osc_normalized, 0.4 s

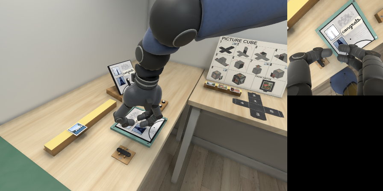R 590 -594 63, 14 -17 -98, -86 -51 -4, 13, tips 0 -19 159, 15 17 160, -15 17 160. Base. Camera 517 -213 415, 12 -84 -52, -98 -18 7

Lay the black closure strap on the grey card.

[-0.042, 0.237, 0.013, -0.119, -0.045, 0.458, 0.84, 0.000, 0.000, 0.000, 0.000, 0.000, 0.000, 0.000, 0.000, 0.000, 0.000, 0.000, 0.000]
